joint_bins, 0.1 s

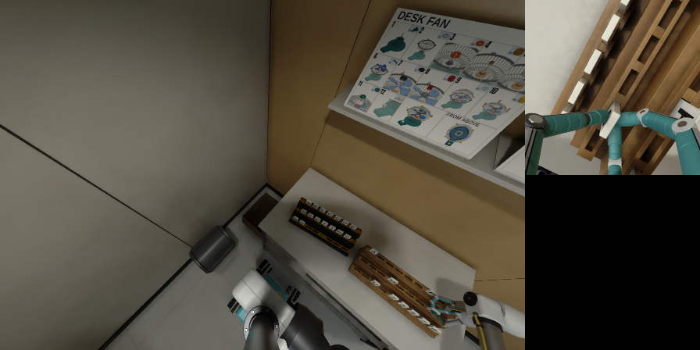R joints 69 74 -79 86 85 -80 11, 514 -598 99, 0 0 -100, 100 1 0, 4, tips 0 -10 199, 4 6 198, -5 6 197. Torso joints 434. Base. Camera 34 35 1127, 41 38 -83, 67 -74 -1

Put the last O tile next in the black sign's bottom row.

131 129 130 131 129 122 130 30 128 128 128 128 128 128 128 128 128 128 128 128 128
